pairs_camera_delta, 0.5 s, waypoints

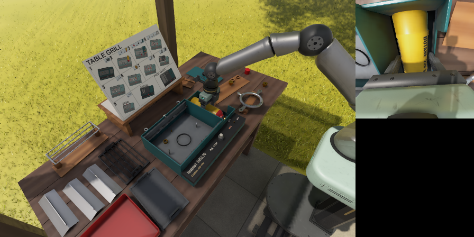R 154 -48 986, 0 72 70, 66 -53 54, 74. Base. Camera 775, -7 -66 -75

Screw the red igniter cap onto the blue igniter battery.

position x=+2 y=-36 z=-31 rotation rx=+0.0 ry=-0.3 rz=-0.4 | base forward=+0 left=+0 turn_left=+0.0
